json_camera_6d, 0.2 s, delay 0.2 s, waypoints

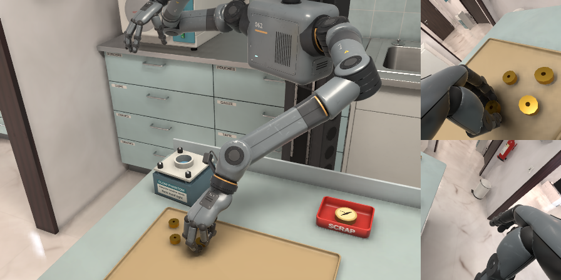R -202 -313 1363, 3 87 48, -78 32 -53, 96, tips 17 -13 122, 29 106 123, 6 107 125, -18 107 121. L -20 238 993, 3 87 50, 69 -38 62, 19, tips 17 -32 123, 25 -67 124, 6 -67 124, -13 -40 63. Base. Camera 1570, -3 -87 -49
{"right": {"position": [-0.202, -0.313, 1.363], "rotation": [0.620, 0.364, -0.695, -0.784, 0.319, -0.532], "gripper": 0.096, "thumb": [0.017, -0.013, 0.122], "index": [0.029, 0.106, 0.123], "middle": [0.006, 0.107, 0.125], "ring": [-0.018, 0.107, 0.121]}, "left": {"position": [-0.020, 0.238, 0.993], "rotation": [-0.727, -0.322, 0.607, 0.686, -0.379, 0.621], "gripper": 0.019, "thumb": [0.017, -0.032, 0.123], "index": [0.025, -0.067, 0.124], "middle": [0.006, -0.067, 0.124], "ring": [-0.013, -0.040, 0.063]}, "base": [0.000, 0.000, 0.000]}

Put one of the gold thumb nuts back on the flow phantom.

{"right": {"position": [-0.202, -0.312, 1.362], "rotation": [0.620, 0.363, -0.696, -0.784, 0.325, -0.529], "gripper": 0.096, "thumb": [0.017, -0.013, 0.122], "index": [0.029, 0.106, 0.124], "middle": [0.006, 0.107, 0.125], "ring": [-0.018, 0.107, 0.121]}, "left": {"position": [-0.020, 0.223, 0.986], "rotation": [-0.724, -0.321, 0.611, 0.689, -0.382, 0.616], "gripper": 0.004, "thumb": [0.018, -0.042, 0.120], "index": [0.024, -0.061, 0.122], "middle": [0.006, -0.061, 0.122], "ring": [-0.013, -0.040, 0.059]}, "base": [0.000, 0.000, 0.000]}
